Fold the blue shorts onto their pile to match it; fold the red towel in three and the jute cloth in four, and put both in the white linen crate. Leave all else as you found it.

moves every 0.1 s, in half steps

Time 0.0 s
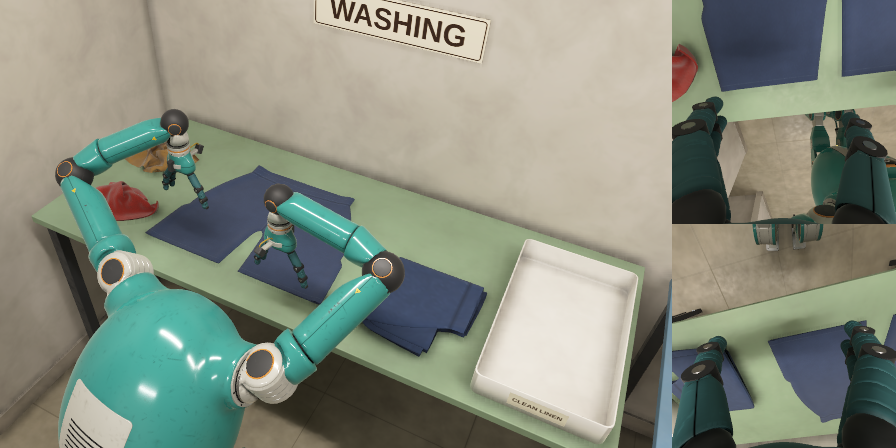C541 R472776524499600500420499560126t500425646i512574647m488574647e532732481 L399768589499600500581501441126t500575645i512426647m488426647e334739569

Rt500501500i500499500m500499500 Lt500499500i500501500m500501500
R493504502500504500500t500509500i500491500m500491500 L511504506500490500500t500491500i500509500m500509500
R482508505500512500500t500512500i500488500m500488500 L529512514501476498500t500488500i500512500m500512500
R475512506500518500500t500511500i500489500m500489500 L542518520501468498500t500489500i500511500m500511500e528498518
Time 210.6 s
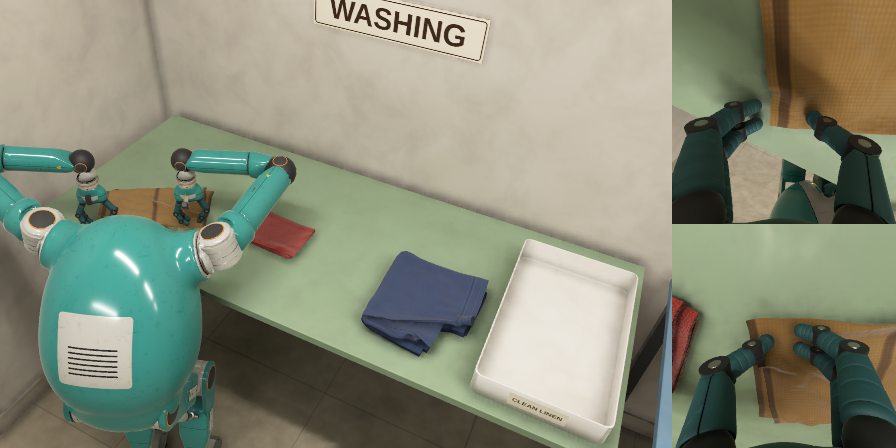C541 R392820622500600500400500491022t500480645i512520646m488518646e466761610 L318819614500600500600500510048t500533646i512468646m488468646e249748590

R500474500t500486501i500513501m500514501 L500474500t500501500
R498474499i500511500m500512500 L501474503
R496476501t500493500 L507474517
R492476499 L515474537
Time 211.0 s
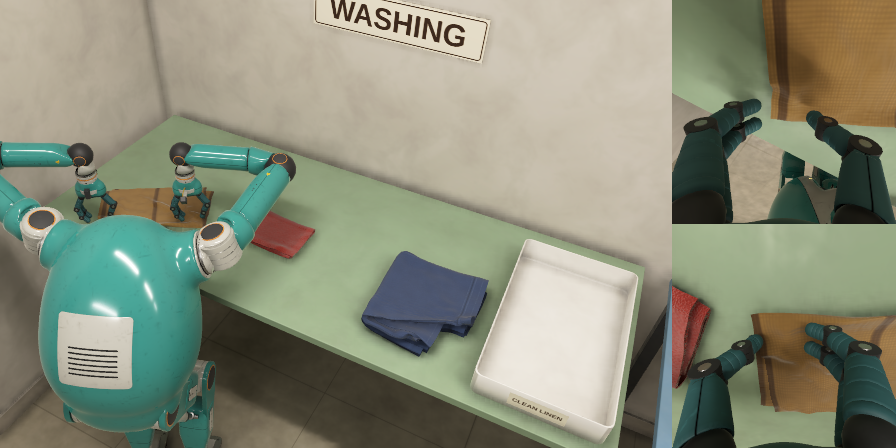C541 R392814621500600500400500491048t500467646i512532647m488531647e465759610 L319813616500600500599500510049t500534646i512467646m488467646e250747590

R485476499e487480502 L526474563e534488538
R479478499 L534474583e545484549
R475480498 L540476591
R472484497 L541482593
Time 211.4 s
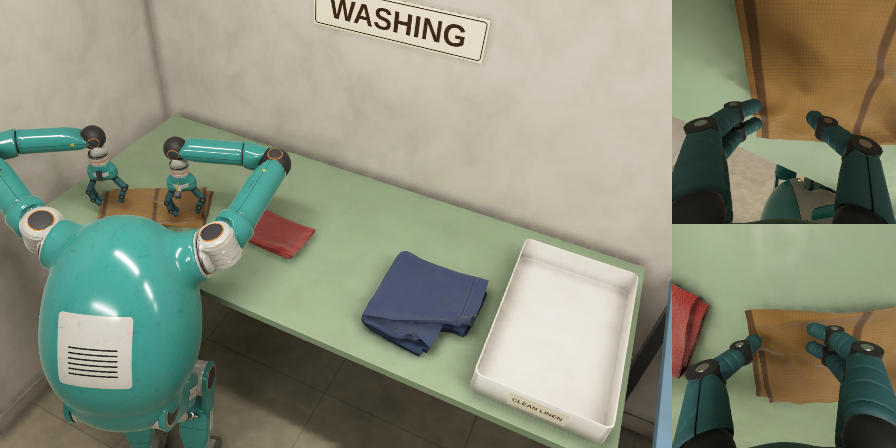C541 R388809621500600500400500491050t500466646i512533647m488533647e461755611 L325807632500600500600500510050t500534646i512467646m488467646e259744601

R467490498 L538490582
R463494498 L538496569
R457496496 L546500559
R449496496 L553502551
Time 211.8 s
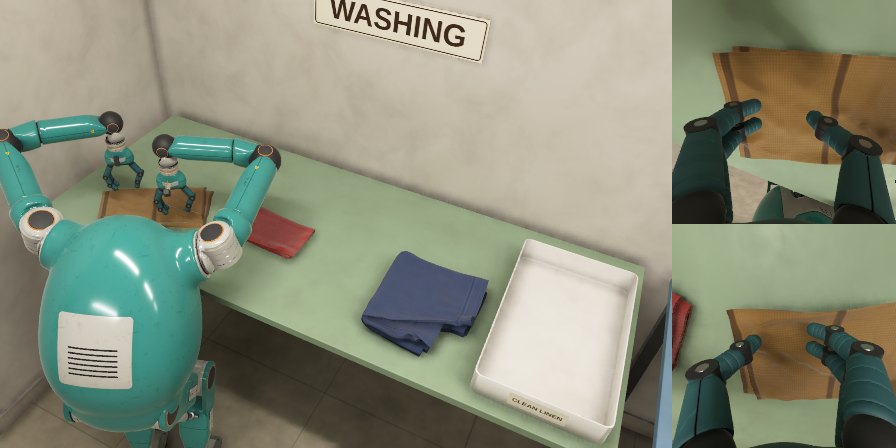C541 R379807620500600500400500491050t500466646i512533647m488533647e453754614 L334806649499600499599501510050t500534646i512467646m488467646e271745611

R438498496 L560504541e562498535
R430498496 L567504534
R422498495 L572504530
R423500496e426494507 L570504525501500498500
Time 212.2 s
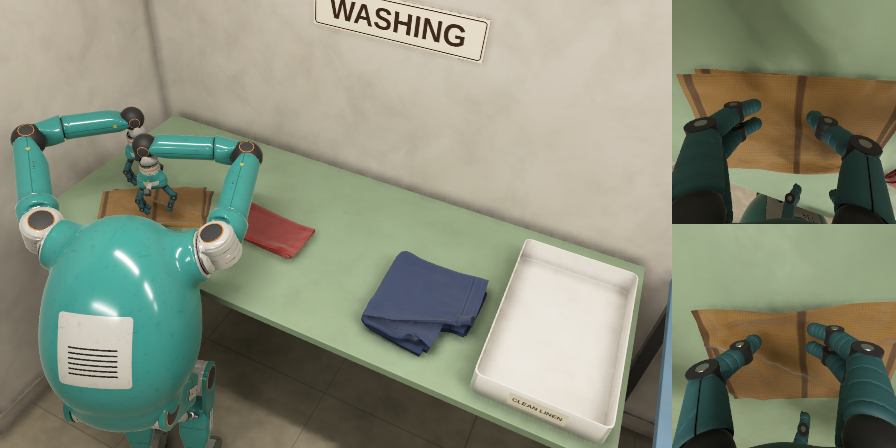C541 R364807619501600500400501491050t500466646i512533647m488533647e438754617 L349807657499600500600501510050t500534646i512467646m488467646e285746619

R453500497e457496503 L544504514
R484500499e485494499
Re500500500
hold
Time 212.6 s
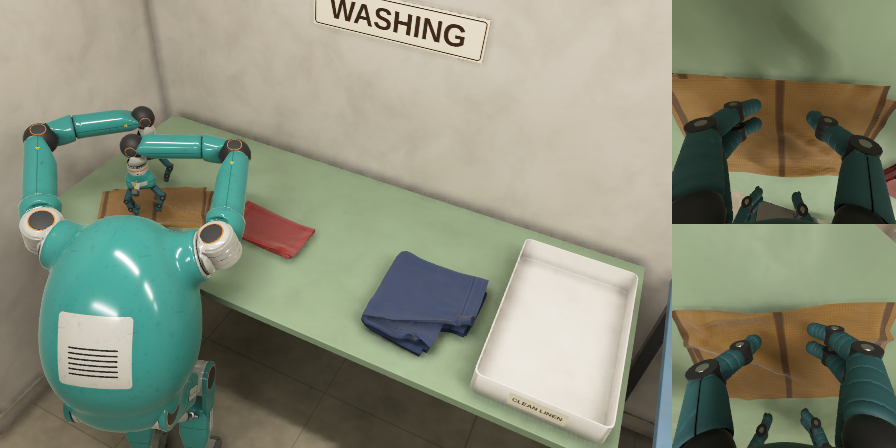C541 R358807619500600500400500491050t500466646i512533647m488533647e432753617 L354807659500600500599500510050t500534646i512467646m488467646e290747621

hold
R519498506t500504500i500496500m500496500 L484498499500486500500t500496500i500504500m500503500
R539498511t500505500i500495500m500495500 L465498497500470500500t500495500i500505500m500504500
R546498515t500505500 L459498497500464500500t500495500
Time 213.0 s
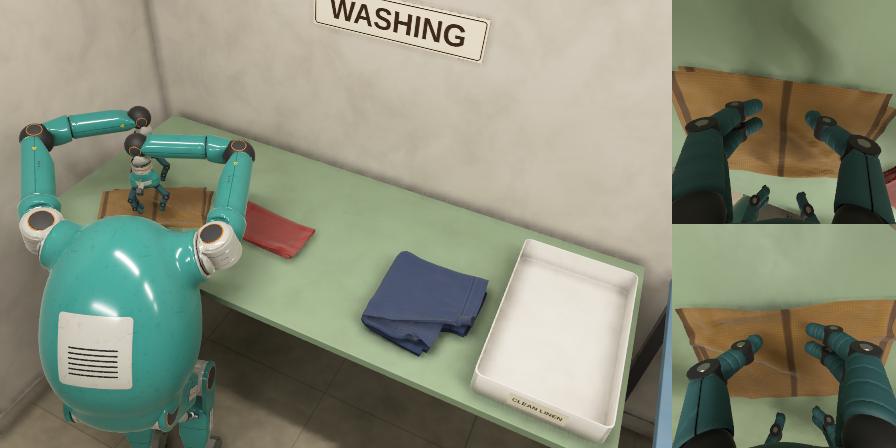C541 R362807620500600500400500491045t500468646i512531647m488530647e436753617 L351807659500600500598500521045t500532646i512470646m488469646e287746620

R543498516t500505500i500495500m500495500 L460498495499464502500t500495500i500505500m500504500
R540500519i500498500m500498500 L460498495499464502500t500496500m500504500e468490483
R537500521t500509498i500493499m500493499 L461500496500464500500t500499500i500500501m500501500e470490484
R534500524t500503500i500498500m500498500 L463500496498464499500t500494499i500504500m500503500e471494484
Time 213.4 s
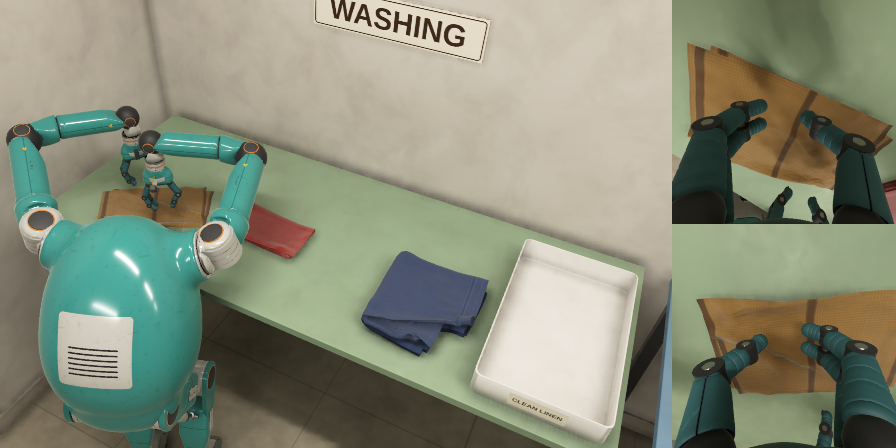C541 R371806624500600500400500491035t500474645i512526646m488526646e445754616 L342806658500600500588500547036t500527646i512474647m488473646e280745616

R532500525t500509497i500493498m500493498 L463500496498464499500t500499500i500501500
R529500528t500497501i500501501m500501501 L461500496500464500500t500495499i500504499m500503500
R525500532 L464498494499464502500t500502500i500499500m500501500
R523500533i500503501m500503501 L464500494499464502500i500499500
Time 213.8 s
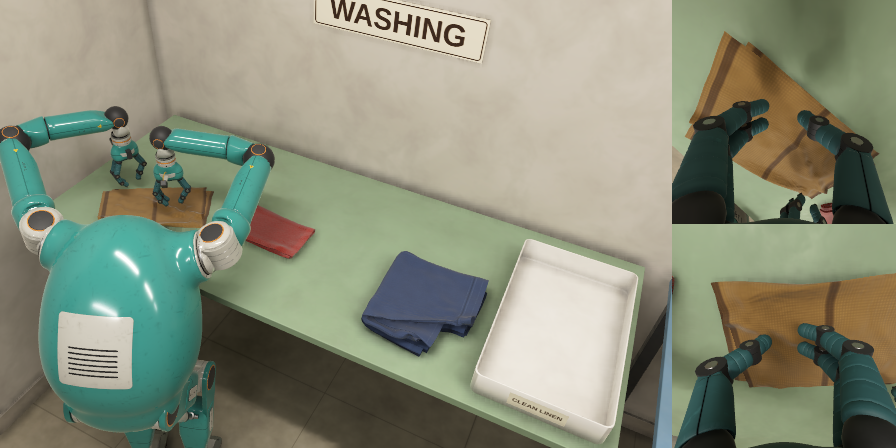C541 R377806630500600500400500491028t500478644i512523646m488523646e450755615 L335807656500600500575500566031t500524645i512476646m488475646e274744613

R520500534499500502500 L466500495499464502500i500499500
R517502537e509498497 L466502495498464499500
R517506539501500503500 L466504495498464499500
R516508541 L466508495497464501500
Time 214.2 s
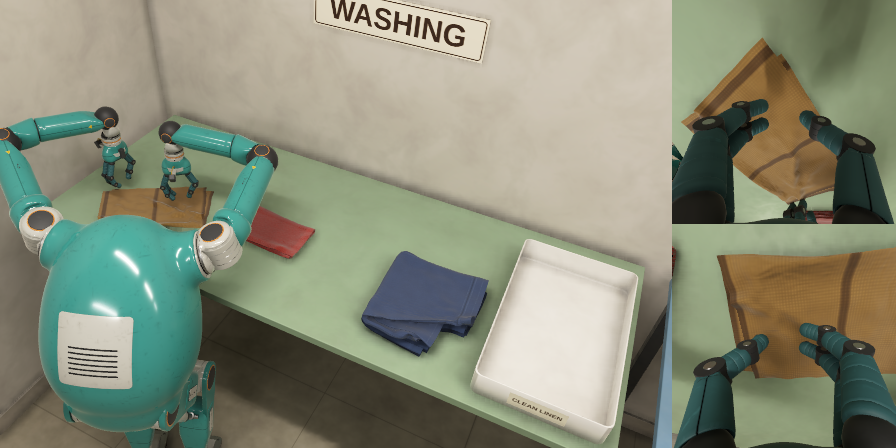C541 R381807639499600500400499491034t500474646i512525647m488525647e452755615 L326807655500600499551501586034t500526645i512475646m488475646e268744609

R515510543499500502500 L468510496497464501500
R512512546499502502500 L468510496497466501500
R510512547501502503500 L468512494497466501500
R510514547 L468514494497464501500
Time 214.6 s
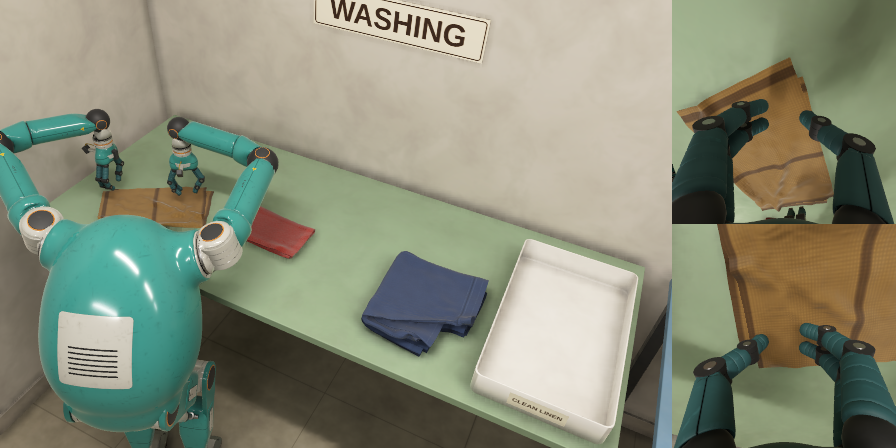C541 R384809649497600499400497491034t500474646i512525647m488525647e452758615 L319809654500600497526503597034t500526645i512475646m488475646e264745606

R509516549499500502500 L468516494497464501500e484496484
R506518552499500502500 L470516494497464501500e484496484
R503518554501500503500 L470516494497464501500
R502520558 L470518494497464501500
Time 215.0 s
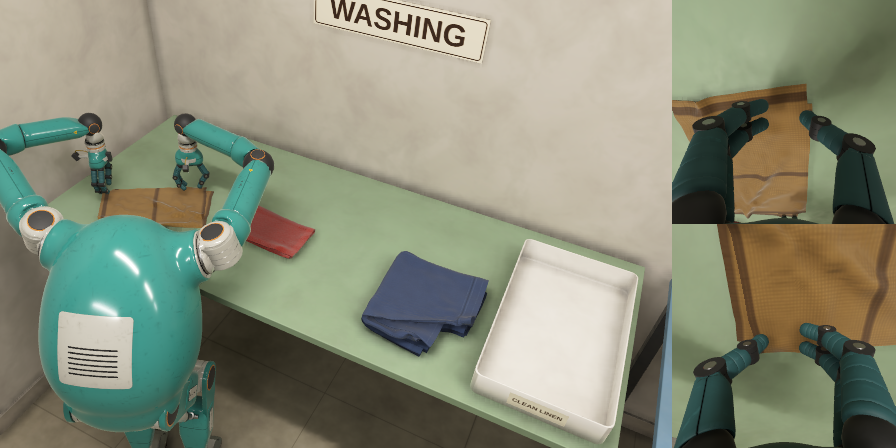C541 R386813658496600499400496491034t500474646i512525647m488525647e448761617 L313812652500600496502504600034t500526645i512475646m488475646e260745603

R499520554501502503500 L472518495498466499500
R500512534 L482512496498480499500
hold
R499500502
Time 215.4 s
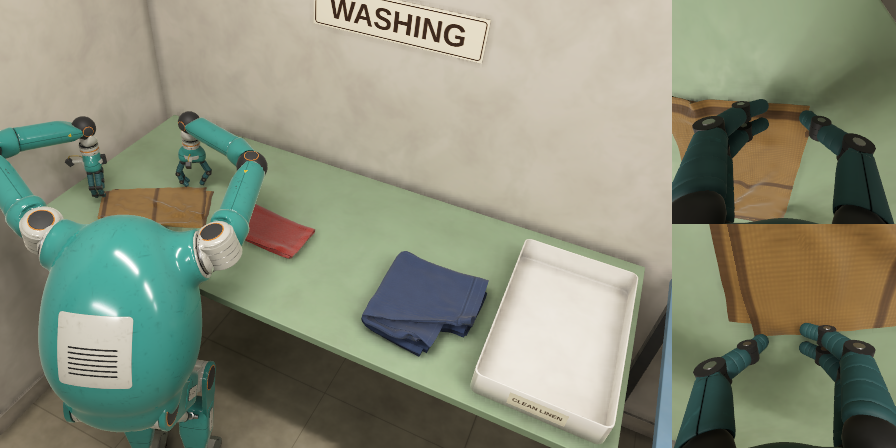C541 R386816668495600499400495492034t500474646i512525647m488525647e444763618 L309815651501600495482506598034t500526645i512475646m488475646e258746601

hold
hold
hold
hold
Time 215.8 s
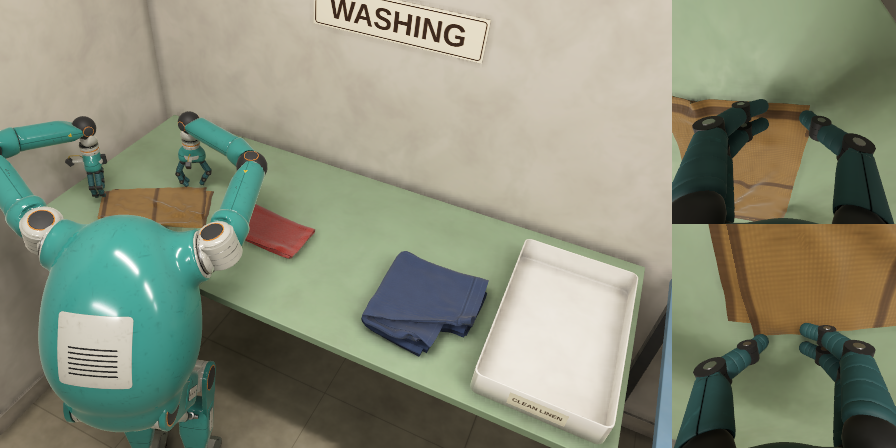C541 R386816668495600500400495492034t500474646i512525647m488525647e444763618 L309815651501600494483506598034t500526645i512475646m488475646e258746601

R503506497 L503506499
R506512496 L503512499
R506516496 L503516499
R504514499 L501514498
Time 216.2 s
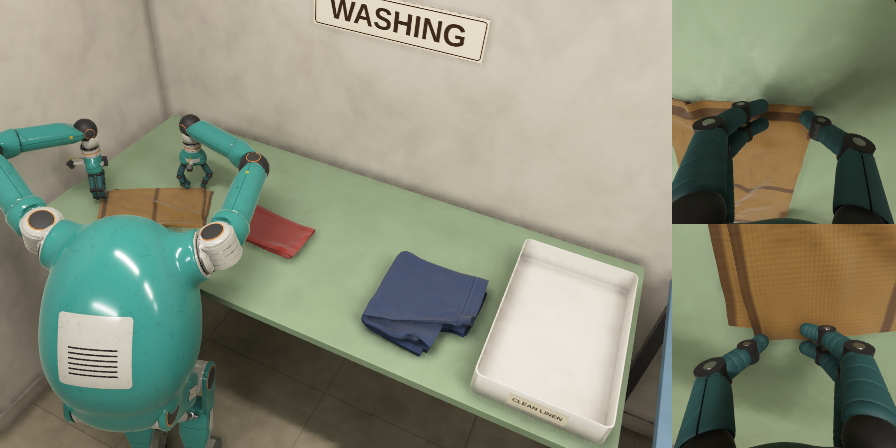C541 R386818667495600500400495492034t500474646i512525647m488525647e445764617 L309817651501600495483506598034t500526645i512475646m488475646e258747601

R502510501 L501512498
R500508500 L500510500
R500508500e500496500 L500508500
R500508500 L500506500
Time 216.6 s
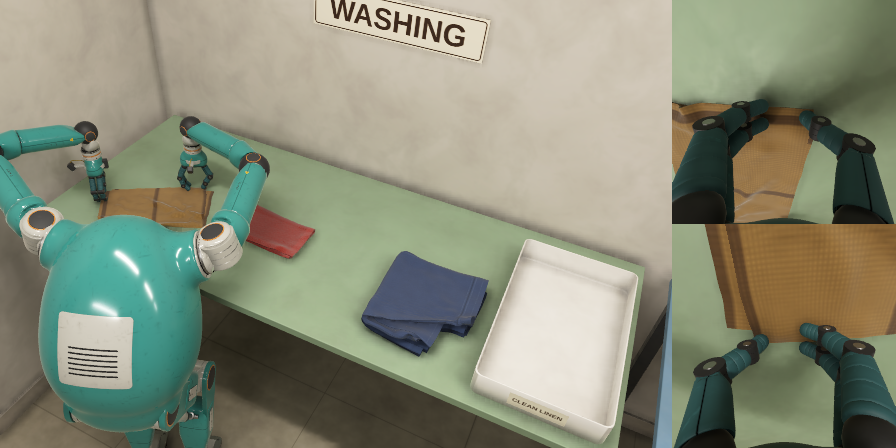C541 R387820667495600500400495492034t500474645i512525647m488525647e445765617 L309819651501600495483505598034t500526645i512475646m488475646e258748601

hold
hold
R498506499t500504500i500496500m500496500 L499504497t500497500i500504500m500503500
R494506500t500505500i500495500m500495500 L500504494t500496500m500504500
R492506499i500495500m500495500 L500504494i500504500
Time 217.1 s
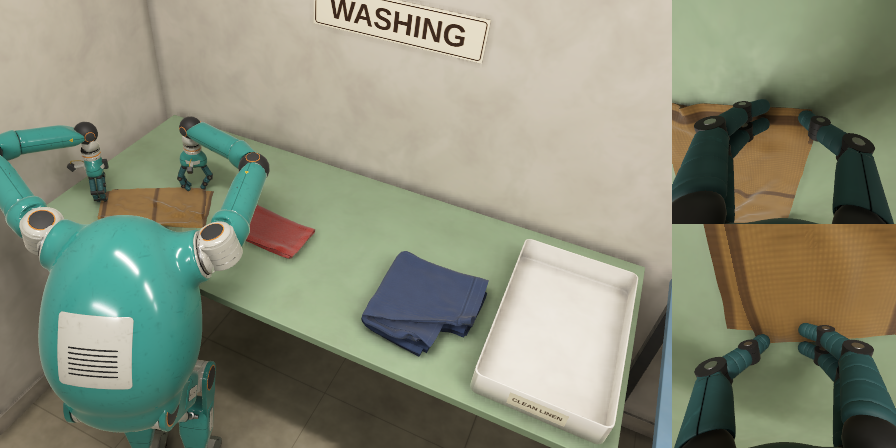C541 R386820667495600500400495492029t500477645i512523647m488522647e445764618 L309820650501600495483505598030t500524645i512477646m488477646e258748601

R492504499t500504500i500495500m500495500 L500504494t500496500i500504500m500504500
R494504500t500504500i500495500m500495500 L500502494t500497501i500504501m500504501
R494504500t500504500i500495500m500495500 L500502494t500497501i500504501
R492504499t500504501i500495500m500495500 L502502492t500497501i500505500m500504500
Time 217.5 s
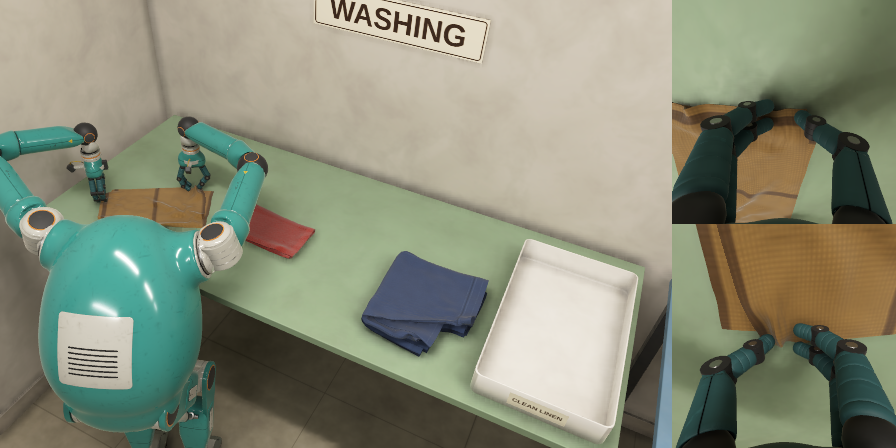C541 R385820667495600500400495492018t500482645i512518647m488517647e444764618 L309820649501600495483505598021t500520645i512481647m488481647e257748601

R492504499t500504501i500495500m500495500 L502504492t500496501i500506500m500505500
R494504500t500504501i500495500m500495500 L500504494t500495500i500506499m500506500
R494504498t500505500i500495500m500495500 L498504493t500495500i500506500m500505500
R494504498t500505500i500495500m500495500 L500504494t500495500i500506500m500506500
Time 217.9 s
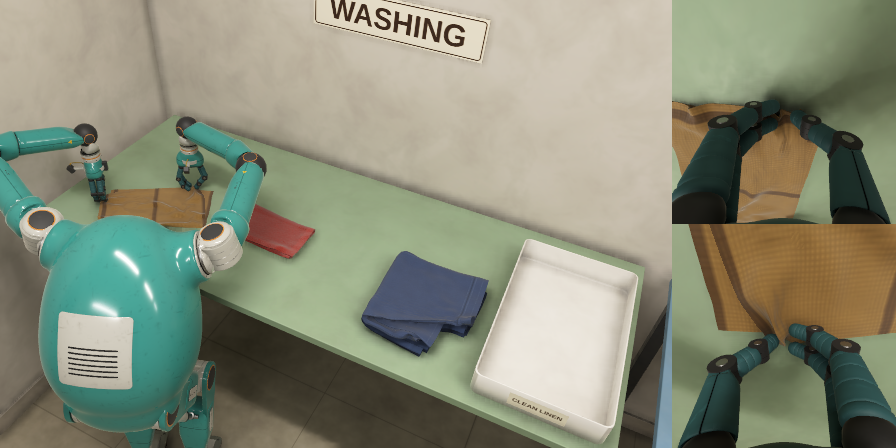C541 R384820667495600500400495492009t500486646i512513647m488512647e443764618 L310819648501600495483505598012t500516646i512487647m488486647e257747600

R492504499t500505500i500494500m500495500 L500502494t500495500i500505500m500506500
Rt500505500i500494500m500495500 Lt500495500i500506500m500506500
Rt500500499i500493499m500494500 Lt500495500i500506500m500506500
Rt500498500i500493500m500494500 Lt500495500i500506500m500506500
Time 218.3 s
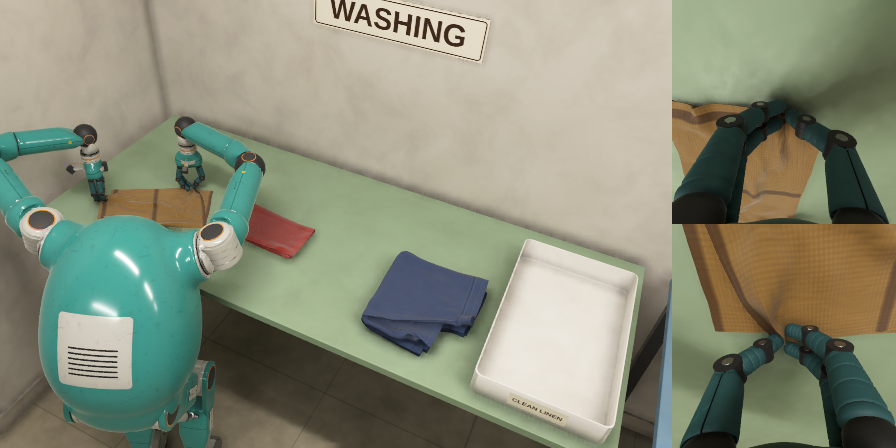C541 R382820667495600500400495492000t500491646i512508647m488506647e442764618 L310820647501600495483505598000t500509645i512494647m488492647e257747600

Rm500494500 Lt500495500i500506499m500506499
Ri500493499 Lt500495500m500507500
Rt500503499i500497498m500497498 Lt500494499
Rt500508497i500494497m500495497 Lt500497499m500503499
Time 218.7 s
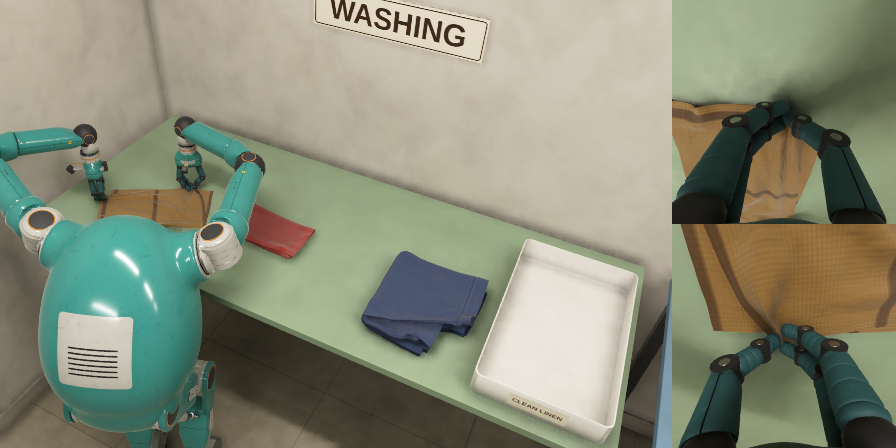C541 R382820667494600500400494492000t500488646i512505647m488502647e442764618 L310819647501600495483505598000t500506646i512497647m488497648e257747600

Rt500510496i500493496m500494496 L498504499t500493497i500507498m500506497
Lt500490495i500509496m500507496
Rm500496498
Lt500491496
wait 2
R502500501t500508497i500492497m500495498 L500500500t500490495i500509496m500507497
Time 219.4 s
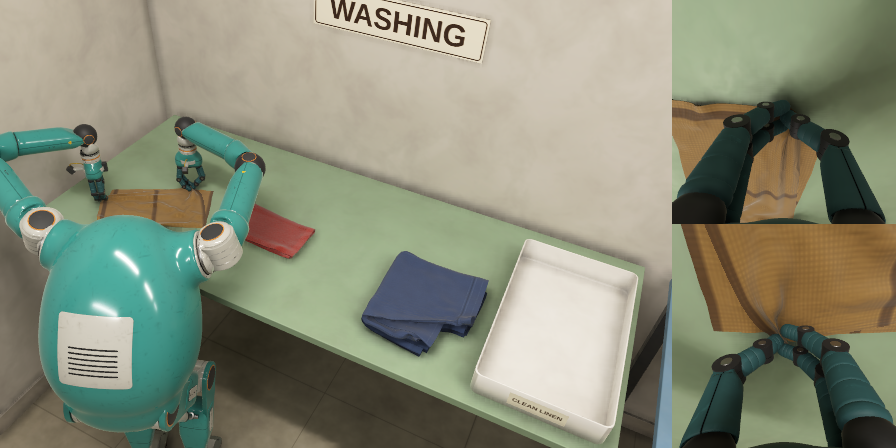C541 R382820667494600500400494492000t500491645i512504646m488499645e442765618 L310820647501600495483505598000t500504645i512498647m488499646e257747600

R502498501t500514493i500487494m500491495 L500496500t500484491i500514493m500511494
R500494500t500517491i500485493m500488494 L499492502t500481490i500516492m500514493
R500490500t500517491 L499490502t500482490
R500484500 L500486500
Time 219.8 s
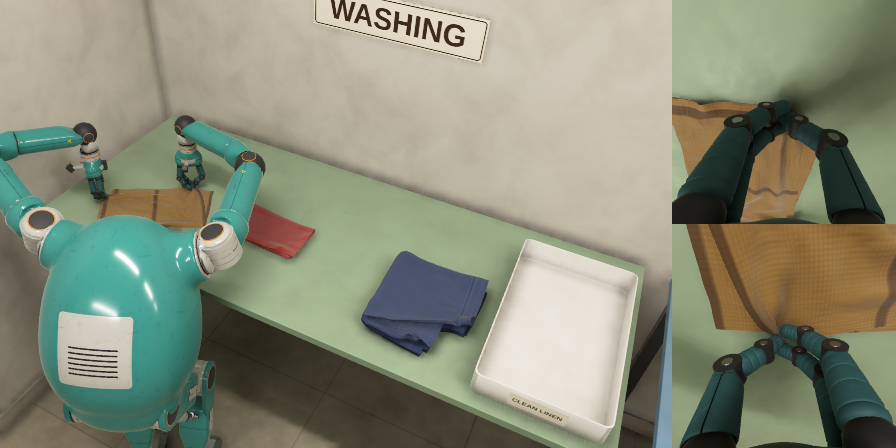C541 R383819667495600500400495492000t500493644i512504646m488498645e442764618 L310818647501600494483506598000t500502645i512499647m488501646e257747600

R501480498 L501482498
R499476496 L501478496
R499470496 L504472493
R502464494 L505468491
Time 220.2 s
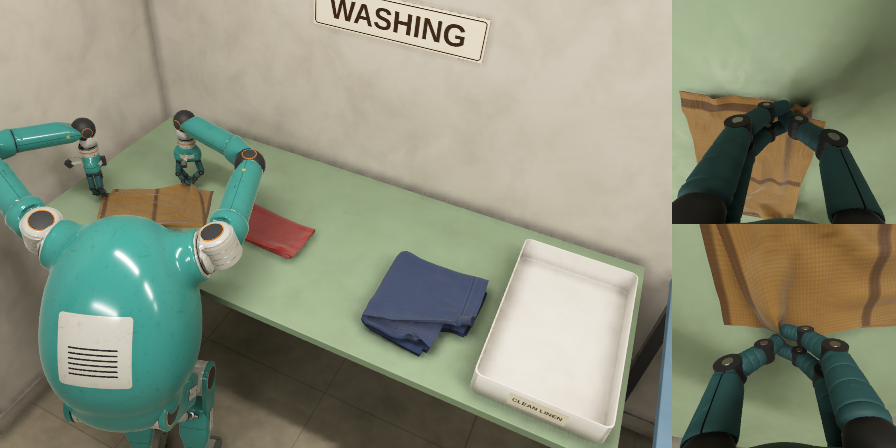C541 R383813666495600500400495492000t500493644i512504646m488498645e442761618 L311812646501600495483505598000t500502645i512499647m488501646e256746599

R502464494 L504468493
R501478496 L501480496t500503501i500497500m500495501
L501492498
hold
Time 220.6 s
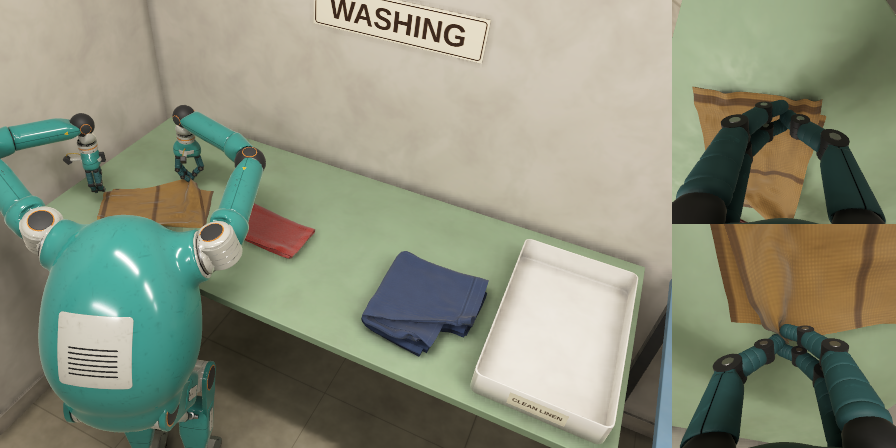C541 R383809665495600500400495492000t500493644i512504646m488498645e443759617 L311809645501600495483505598000t500504645i512496647m488498646e256744598

Lt500502500
Lt500501500
Li500501499
hold
Li500501499
Lt500500499
hold
Li500502499m500498500
hold
L499502502
L501508504t500509501i500493501m500489502
L500514506502500501500t500524502i500480501m500477502
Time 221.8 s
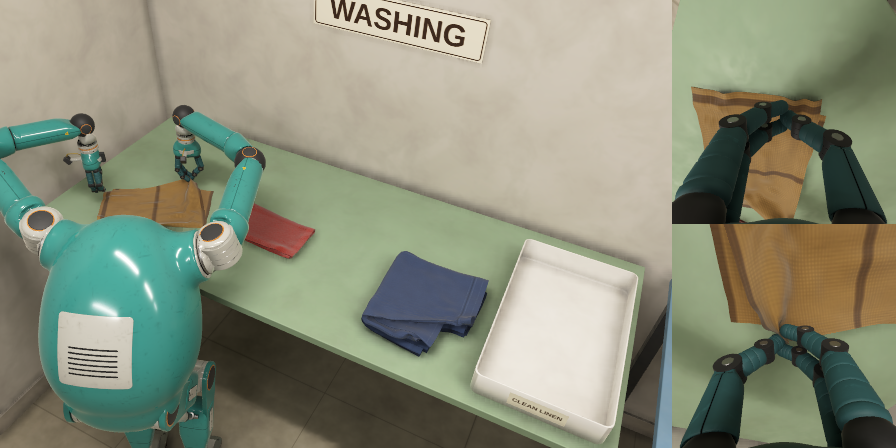C541 R383809665495600500400495492000t500493644i512504646m488498645e443759617 L311809645501600495483505598000t500505644i512496646m488496646e256745598

L500516506502502501500t500529502i500471501m500474502e503500503
L501516504502502501500t500525500i500475500m500475500e503500503
L503514505502502501500t500514499e503500503
L501514504502502501500t500506499
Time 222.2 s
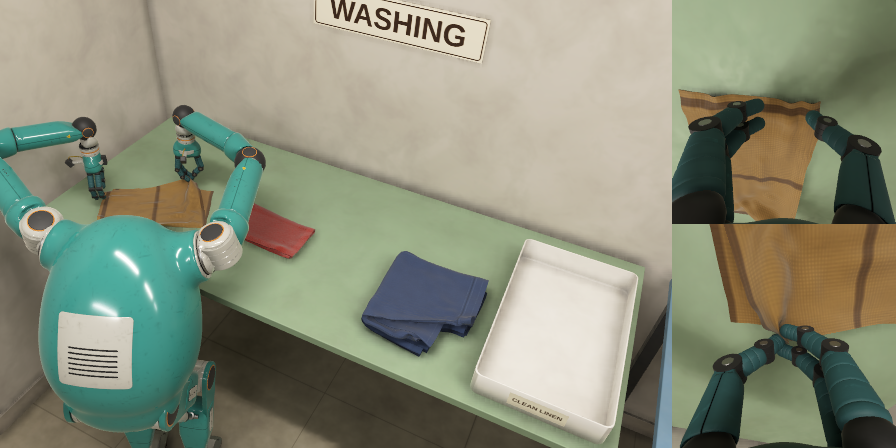C541 R383809665495600500400495492000t500493644i512504646m488498645e443759617 L311813647500600496484504599049t500535645i512469647m488468647e257745599

L501514504t500501500
L501514504503502499500m500499500
L499512502
L499510502502502501500t500499500m500501500
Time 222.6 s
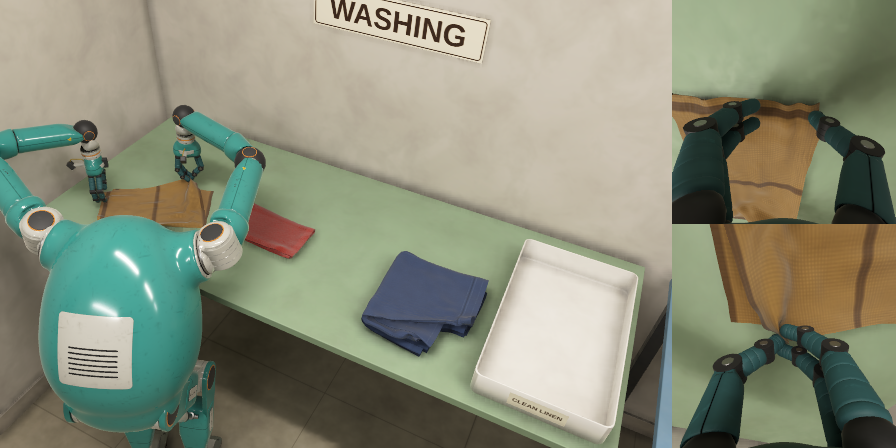C541 R383809665495600500400495492000t500493644i512504646m488498645e443759617 L311816648501600497485503599053t500536645i512466647m488465647e257746599

L500510500
R500500500 L500512500
L500510500
L500508500
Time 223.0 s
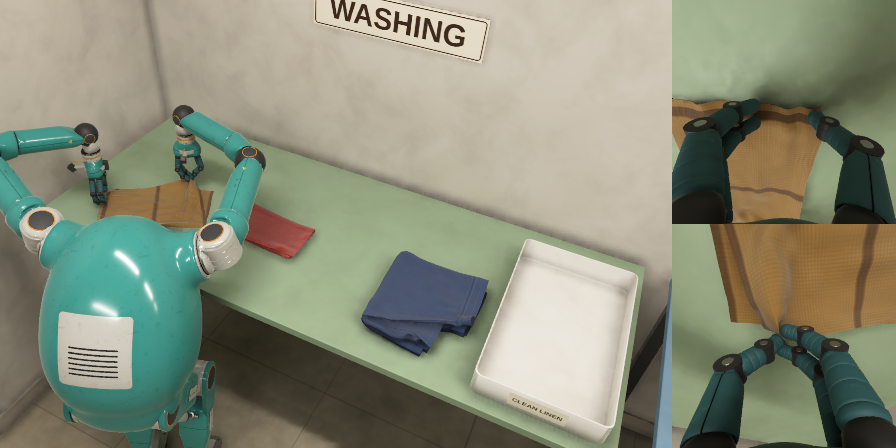C541 R383809665495600500400495492000t500493644i512504646m488498645e443759617 L311818648500600498486502599053t500536645i512466647m488466647e257747600

L500508500
L500508500
L500506500
L500506500
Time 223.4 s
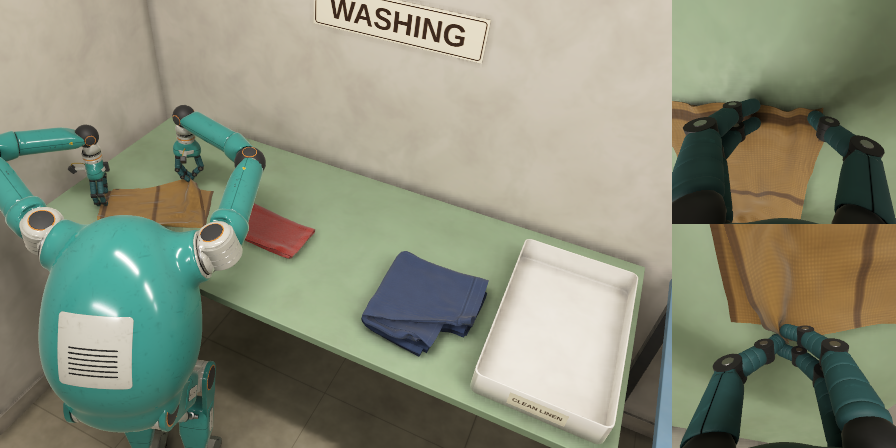C541 R383809665495600500400495492000t500493644i512504646m488498645e443759617 L311820648500600498486502599052t500536645i512466647m488466647e257747600

hold
hold
L501504498t500495500i500505500m500505500
L500506494
L501506492i500505500m500505500
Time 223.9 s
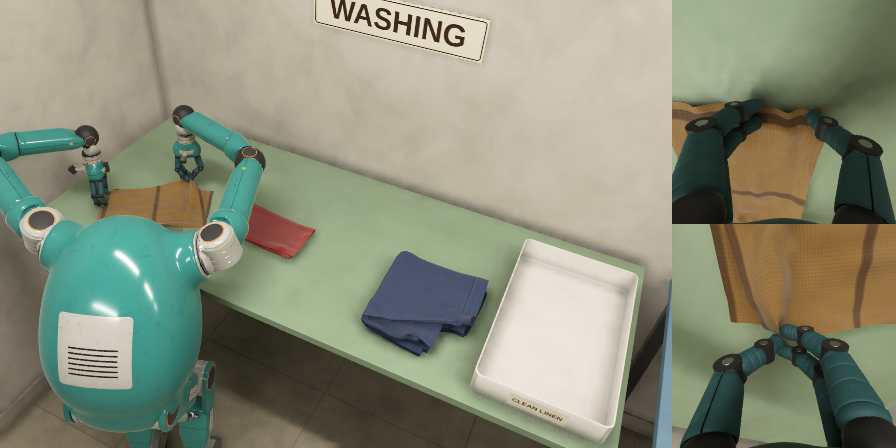C541 R383809665495600500400495492000t500493644i512504646m488498645e443759617 L311820647500600498486502599047t500533645i512469647m488468647e257747600

L501506492t500495500i500505500m500505500
L500506494t500495500i500506500m500505500
L500504494m500505500
L501506492t500495500i500506500m500505500
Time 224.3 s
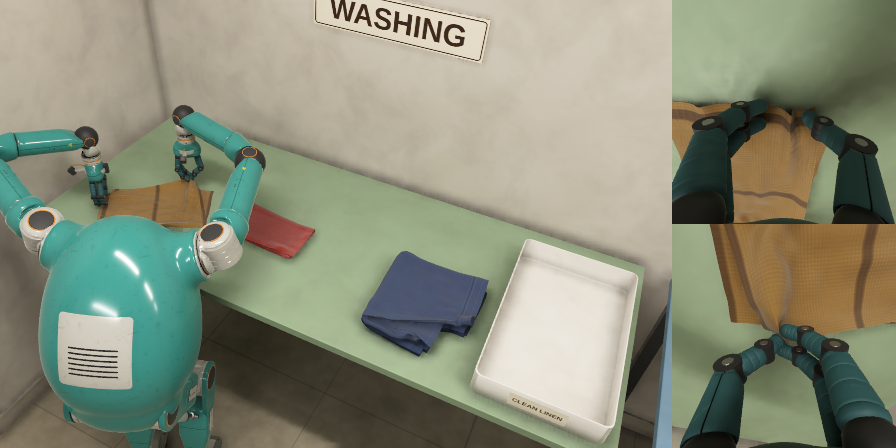C541 R383809665495600500400495492000t500493644i512504646m488498645e443759617 L311820646500600498486502599037t500528645i512475647m488473646e256747599

L501506492t500495500i500506500m500505500
L501506492i500506500m500504500
L501504492t500496500i500506499m500504500
L501504492t500496501i500506500m500504501
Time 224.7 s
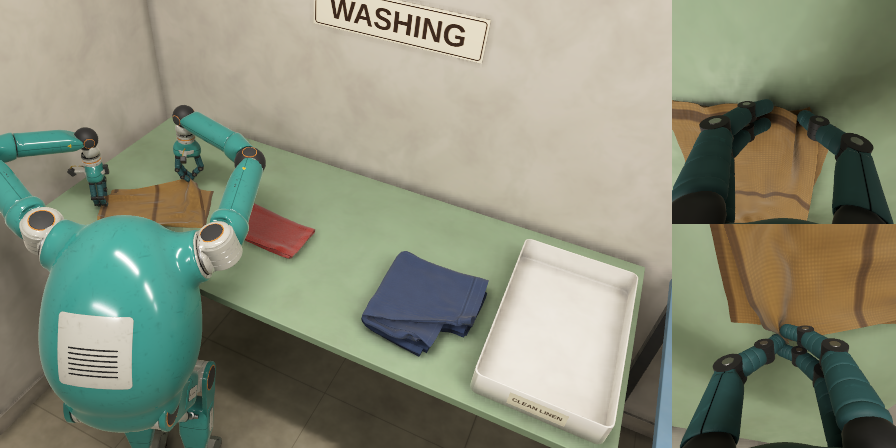C541 R383809665495600500400495492000t500493644i512504646m488498645e443759617 L312820644500600498486502599027t500524645i512481647m488478646e256747599

L501506492t500496501i500505500m500504501
L501506492t500496500i500505500m500504500
L499506491t500495500i500505500m500505500
L499506491t500495500i500505500m500504500
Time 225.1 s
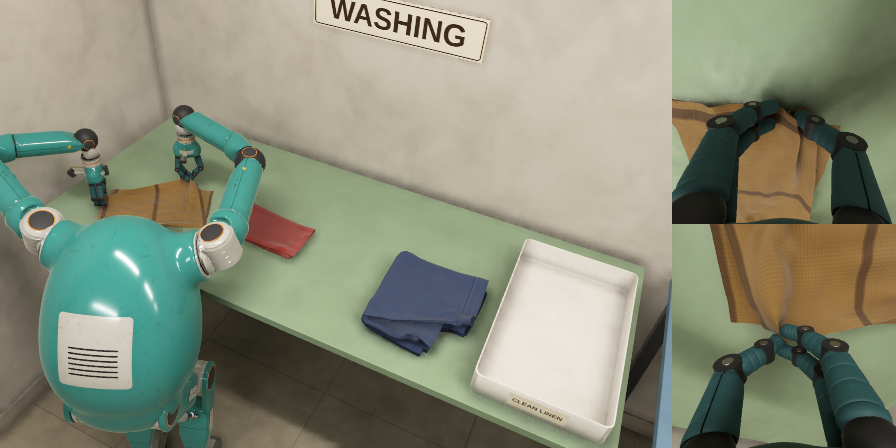C541 R383809665495600500400495492000t500493644i512504646m488498645e443759617 L312820643500600499486501599016t500519645i512487647m488484646e255747598

Lt500495500i500505500m500504501
L499506496t500495500i500505500m500504501
Lt500495500i500505500m500504500
L499506497t500495500i500505500m500505500
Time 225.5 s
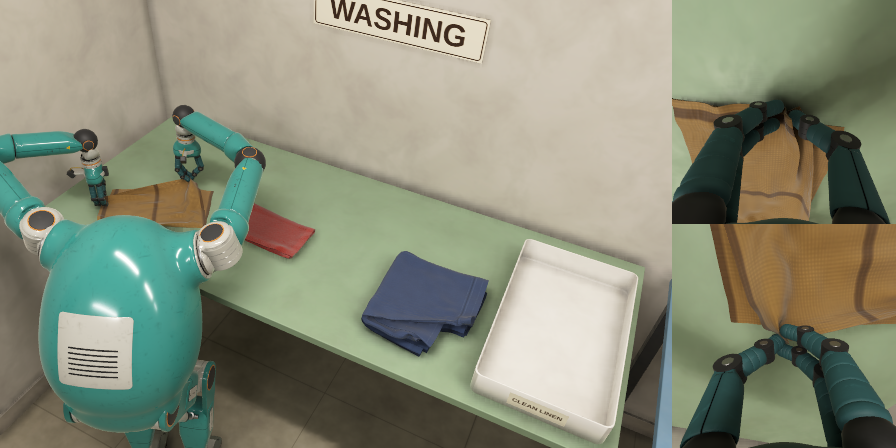C541 R383809665495600500400495492000t500493644i512504646m488498645e443759617 L312820642500600498486502599005t500513645i512492647m488489646e255747598

Lt500495500i500505500m500505500
Lt500496500i500506499
Lt500495500i500506499m500504500
Lt500500499i500505499m500505500
Lt500500499
Lt500496498i500504498m500502499
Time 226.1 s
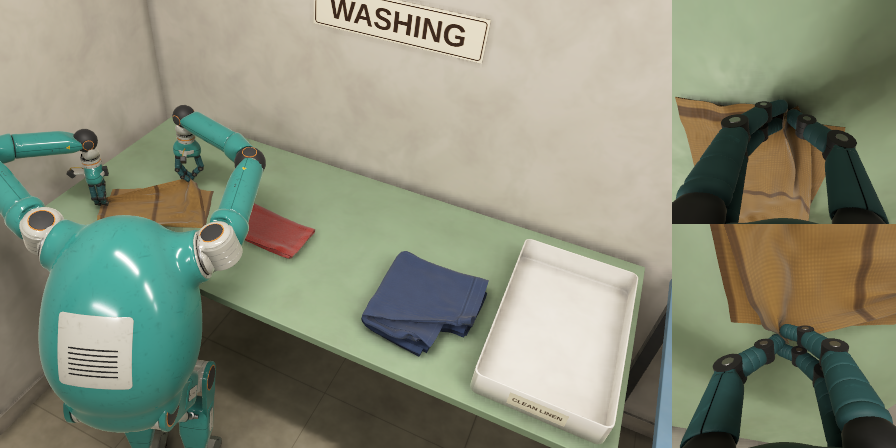C541 R383809665495600500400495492000t500493644i512504646m488498645e443759617 L312820642500600498486502599000t500511646i512496648m488492647e255747598

L498504499t500489496i500508496m500505497
L498502499t500482493i500513494m500510495
R500498500 L500496500t500478489i500516491m500514493
R500496500 L500490500t500480490
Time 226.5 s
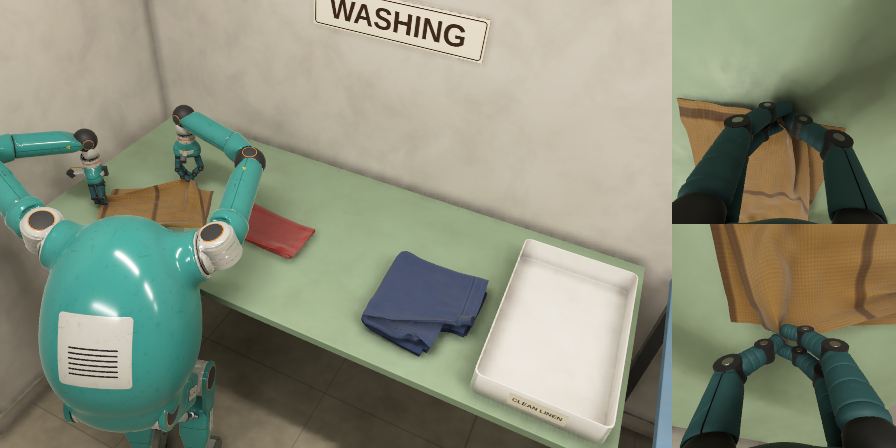C541 R383809665495600500400495492000t500493644i512504646m488498645e443759617 L312819642500600498486502599000t500506645i512501645m488494646e255747598

R499488497501500498500 L501480496i500512493
R498480493499500496500 L501472492502500501500
R497472484500502494500e494476498 L502466486
R498464480500502494500e496470494 L504462482502500501500
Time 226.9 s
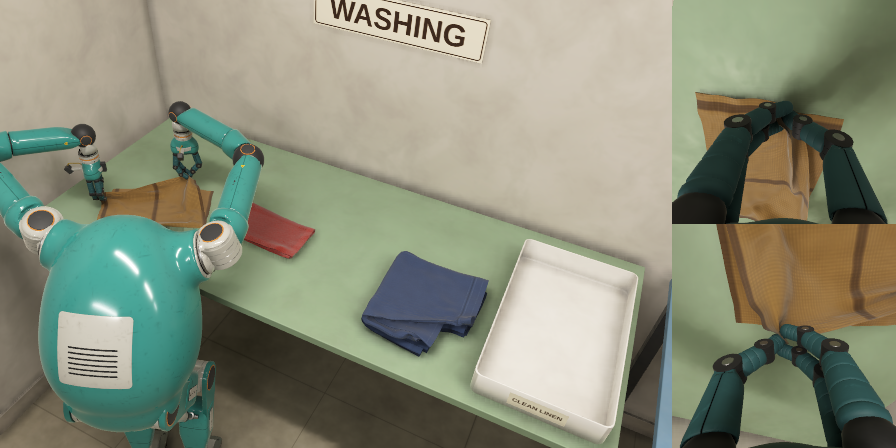C541 R382804663498600500400498493000t500493644i512504646m488498645e442756617 L312813640500600499486501599000t500506644i512501645m488494646e254745596

R499458477499502496500 L504462480502502501500
R501460473499502496500 L505466478
R500456468 L505466478
R502454463 L503468478
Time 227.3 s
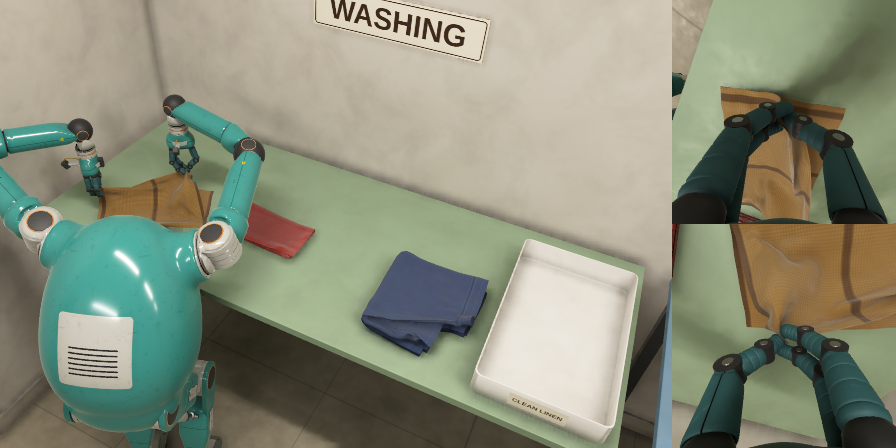C541 R382794657500600500400500494000t500493644i512504646m488498645e443751616 L313805635500600500487500599000t500506644i512501645m488494646e253743593

R506452458500502500500 L502470475500502500500
R507454454 L502470473
R508456450 L502474473e496486486
R506462449e525468483 L502478473498502499500
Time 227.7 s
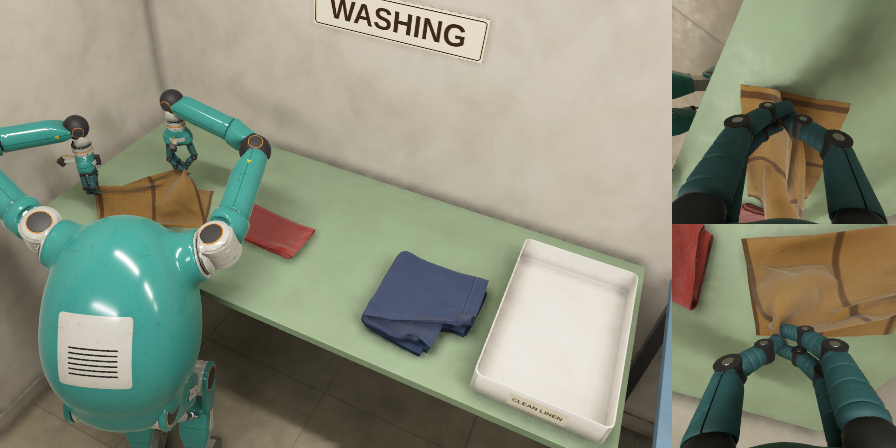C541 R384784646500600500400500495000t500493644i512504646m488498645e448745613 L314799629500600500488500599000t500506644i512501645m488494646e251741590

R506470449e524458478 L502482473
R504476449498502499500e523466480 L503486472
R505478447e520478485 L503486472
R505480445e519484487 L503488472
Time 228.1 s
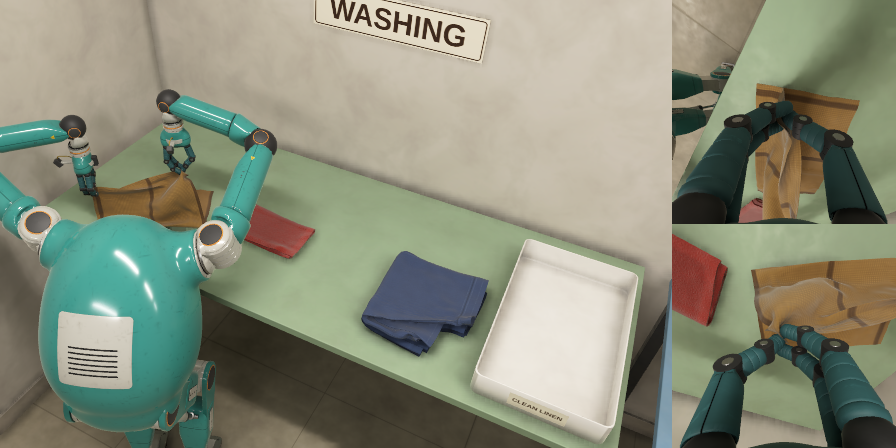C541 R385779635500600500400500496000t500493644i512504646m488498645e452738610 L315796623500600500489500599000t500506644i512501645m488494646e250740587

R506484443e519486487 L503490472500502500500
R504484442500502500500 L504490470
R505486441 L504492470
R504488438 L504494470
